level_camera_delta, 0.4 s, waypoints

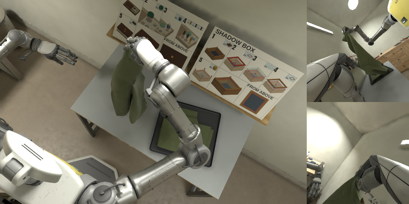R -22 841 499, -46 73 51, -48 -68 55, 0, tips 18 47 133, 23 60 136, 6 58 135, -11 51 131. L -347 1226 639, 65 73 -22, -69 69 22, 104, tips 9 10 133, 25 -112 135, 7 -113 135, -11 -113 131. Base. Camera 2322, 7 94 34, 100 -8 0

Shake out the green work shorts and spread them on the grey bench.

R500477500503494501500t503527487i498478491m499492496r500500500 L496514497500505496500 B500500500
